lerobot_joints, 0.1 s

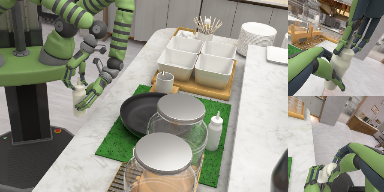R joints -63 64 -12 68 -25 90 136, 476 231 219, -1 4 -100, 26 -96 -4, 44, tips 16 10 146, 24 69 144, 6 69 144. L joints 39 27 6 136 -86 -44 63, 469 226 122, 1 -78 -62, -99 7 -10, 59, tips 15 -3 148, 22 -76 145, 6 -78 145. Torso joints 498. Camera 1776 45 1013, -79 30 -54, 31 95 7
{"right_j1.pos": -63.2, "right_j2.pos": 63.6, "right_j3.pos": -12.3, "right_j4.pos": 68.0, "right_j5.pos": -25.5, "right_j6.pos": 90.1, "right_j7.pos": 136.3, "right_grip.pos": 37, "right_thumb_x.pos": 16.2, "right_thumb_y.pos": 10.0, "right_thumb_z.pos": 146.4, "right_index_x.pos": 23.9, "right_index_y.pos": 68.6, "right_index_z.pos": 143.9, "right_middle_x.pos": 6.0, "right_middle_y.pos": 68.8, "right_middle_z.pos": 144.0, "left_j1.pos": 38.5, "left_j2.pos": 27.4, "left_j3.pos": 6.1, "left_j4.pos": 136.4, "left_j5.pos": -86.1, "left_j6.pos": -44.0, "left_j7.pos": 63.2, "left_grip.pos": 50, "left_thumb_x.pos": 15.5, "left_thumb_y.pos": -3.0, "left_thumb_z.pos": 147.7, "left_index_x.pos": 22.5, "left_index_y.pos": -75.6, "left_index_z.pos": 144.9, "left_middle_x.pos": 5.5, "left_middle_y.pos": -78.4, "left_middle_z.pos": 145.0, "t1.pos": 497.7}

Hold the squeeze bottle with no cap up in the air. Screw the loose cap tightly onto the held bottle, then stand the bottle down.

{"right_j1.pos": -61.1, "right_j2.pos": 68.9, "right_j3.pos": -14.6, "right_j4.pos": 57.5, "right_j5.pos": -14.2, "right_j6.pos": 101.6, "right_j7.pos": 151.9, "right_grip.pos": 25, "right_thumb_x.pos": 19.5, "right_thumb_y.pos": 47.9, "right_thumb_z.pos": 146.2, "right_index_x.pos": 20.3, "right_index_y.pos": 43.4, "right_index_z.pos": 134.4, "right_middle_x.pos": 5.8, "right_middle_y.pos": 54.7, "right_middle_z.pos": 139.2, "left_j1.pos": 38.6, "left_j2.pos": 27.4, "left_j3.pos": 6.1, "left_j4.pos": 136.5, "left_j5.pos": -86.1, "left_j6.pos": -44.1, "left_j7.pos": 63.1, "left_grip.pos": 37, "left_thumb_x.pos": 17.0, "left_thumb_y.pos": -25.1, "left_thumb_z.pos": 149.4, "left_index_x.pos": 20.4, "left_index_y.pos": -51.6, "left_index_z.pos": 137.7, "left_middle_x.pos": 6.3, "left_middle_y.pos": -65.8, "left_middle_z.pos": 141.4, "t1.pos": 497.8}
